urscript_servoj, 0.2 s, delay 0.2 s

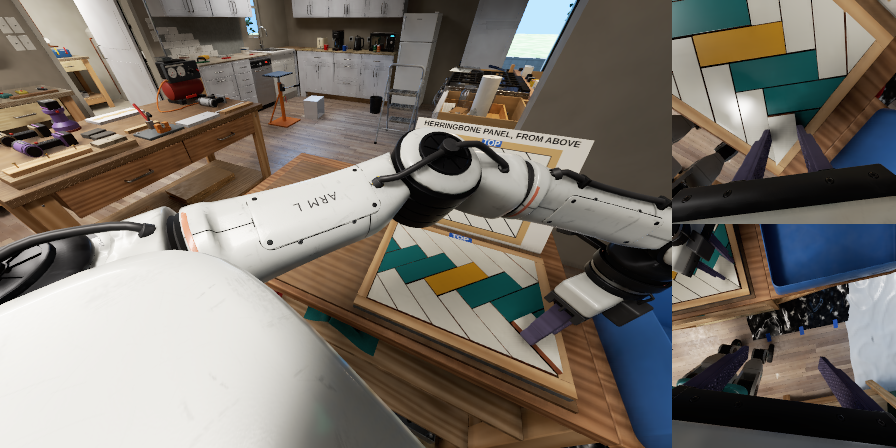R joints -14 126 33 119 -52 85 -137, 345 -293 252, 0 0 -100, 0 -100 0, 128. L joints 96 -14 -112 43 112 -79 119, 537 -79 55, 0 0 -100, 91 -42 0, 47. Torso joints 398. Base. Head 46 42. Camera 128 60 494, 52 53 -67, 72 -70 0
servoj([-0.2465, 2.2060, 0.5741, 2.0788, -0.9125, 1.4812, -2.3992]) # right
rq_move(0) # right
servoj([1.6741, -0.2454, -1.9576, 0.7454, 1.9472, -1.3709, 2.0703]) # left
rq_move(161) # left
set_torso([0.398])
set_base([0.000, 0.000, 0.0000])
set_head([0.7996, 0.7327])

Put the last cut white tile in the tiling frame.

servoj([1.6587, -0.2482, -1.9610, 0.7391, 1.9387, -1.3619, 2.0686]) # left
rq_move(181) # left
